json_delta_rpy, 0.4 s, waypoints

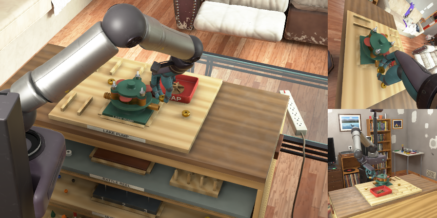R 460 -340 111, -7 -6 -100, 75 66 -10, 19, tips 15 31 123, 23 65 125, 6 66 125, -10 42 56, -22 42 51. Camera -941 -430 1107, 80 5 -60, 9 -100 3

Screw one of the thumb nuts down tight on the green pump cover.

{"arm": {"position": {"x": 4.4, "y": 34.1, "z": 47.9}, "rotation": {"roll": 0.5, "pitch": 0.0, "yaw": 58.4}, "grip": 0.05, "thumb": {"thumb_x": 0.6, "thumb_y": 12.6, "thumb_z": -4.4}, "index": {"index_x": -1.0, "index_y": -6.5, "index_z": -1.8}, "middle": {"middle_x": -0.3, "middle_y": -7.2, "middle_z": -2.6}, "ring": {"ring_x": -0.2, "ring_y": 0.2, "ring_z": -0.1}, "little": {"little_x": 0.7, "little_y": -0.8, "little_z": 0.6}}}
